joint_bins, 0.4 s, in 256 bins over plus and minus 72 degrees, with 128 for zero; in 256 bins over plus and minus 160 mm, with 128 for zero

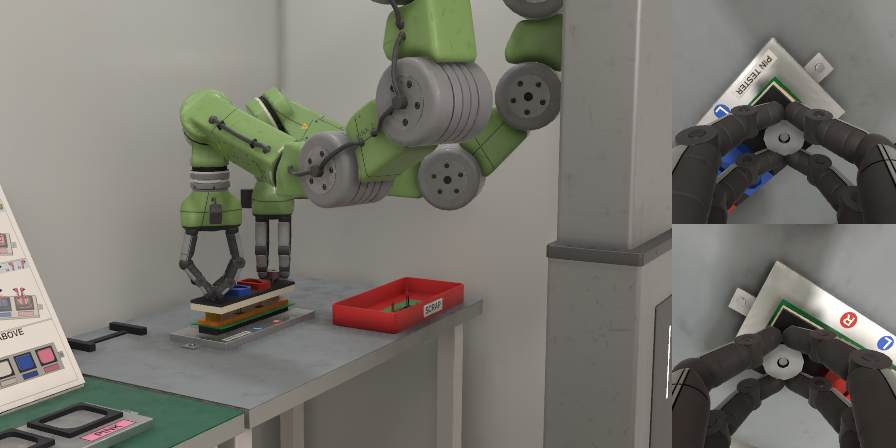R joints -16 2 29 83 118 150 12, 485 -79 83, 0 0 -100, -53 85 0, 0, tips 18 -9 146, 18 7 145, -18 8 146, -18 -7 145. L joints -16 -11 58 59 130 135 8, 485 80 84, 0 0 -100, 74 67 -1, 0, tips 19 8 146, 18 -8 146, -18 -8 145, -18 8 146. Torso joints 752. Base. Camera -468 1256 407, 52 -84 -15, -85 -53 0

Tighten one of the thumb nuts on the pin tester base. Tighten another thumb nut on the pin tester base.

128 136 113 138 122 135 213 0 128 128 128 128 128 128 128 129 128 128 128 128 128 123 142 115 133 120 43 2 127 129 129 128 126 128 128 128 128 128 129 128 127 128 128 128
